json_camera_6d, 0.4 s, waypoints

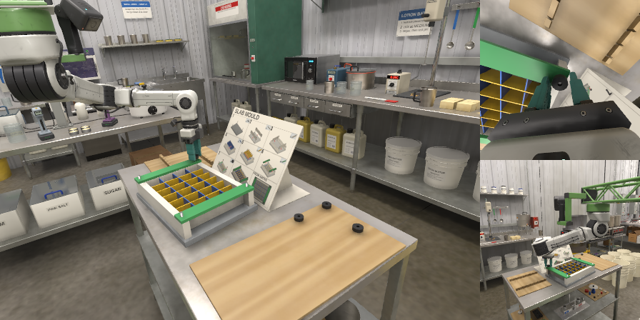R -186 -20 1142, 7 92 40, 35 -40 85, 38. Base. Camera 526, -7 -92 -39
{"arm": {"position": [-0.186, -0.020, 1.142], "rotation": [-0.936, -0.075, 0.345, 0.345, -0.396, 0.851], "gripper": 0.038}, "base": [0.000, 0.000, 0.000]}

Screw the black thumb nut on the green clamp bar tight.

{"arm": {"position": [-0.186, -0.019, 1.142], "rotation": [-0.860, 0.257, -0.440, -0.505, -0.311, 0.806], "gripper": 0.038}, "base": [0.000, 0.000, 0.000]}
